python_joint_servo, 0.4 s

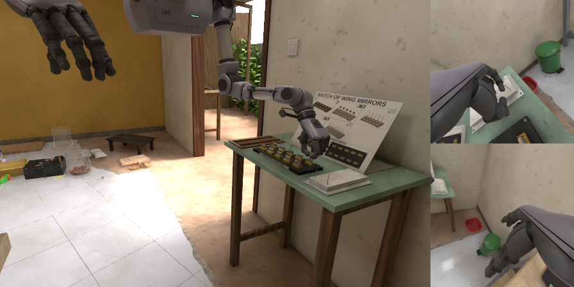R joints -25 96 92 -51 37 142, 454 -448 374, -8 16 -98, 93 37 -1, 96, tips 15 -12 123, 26 105 124, 5 106 125, -16 106 122, -40 102 103. L joints 4 2 88 18 -57 -26, 501 245 69, 2 -1 -100, -93 36 -2, 4, tips 16 -33 108, 22 -60 109, 5 -44 74, -11 -40 66, -27 -38 59. Torso joints 630. Base. Camera 914 -556 384, -72 62 -30, 65 76 1
right.servo_j([-0.428, 1.679, 1.605, -0.895, 0.654, 2.478])
right.gripper.move(0.096)
right.move_thumb(0.015, -0.012, 0.123)
right.move_index(0.026, 0.105, 0.124)
right.move_middle(0.005, 0.106, 0.125)
right.move_ring(-0.016, 0.106, 0.122)
right.move_little(-0.040, 0.102, 0.103)
left.servo_j([0.071, 0.041, 1.534, 0.316, -0.990, -0.450])
left.gripper.move(0.004)
left.move_thumb(0.016, -0.033, 0.108)
left.move_index(0.022, -0.060, 0.109)
left.move_middle(0.005, -0.044, 0.074)
left.move_ring(-0.011, -0.040, 0.066)
left.move_little(-0.027, -0.038, 0.059)
torso.move(0.630)
base.move(0.000, 0.000, 0.000)

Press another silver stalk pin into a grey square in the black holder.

right.servo_j([-0.426, 1.677, 1.605, -0.897, 0.656, 2.479])
left.servo_j([0.228, -0.007, 1.226, 0.283, -0.862, -0.491])
left.move_index(0.022, -0.059, 0.109)
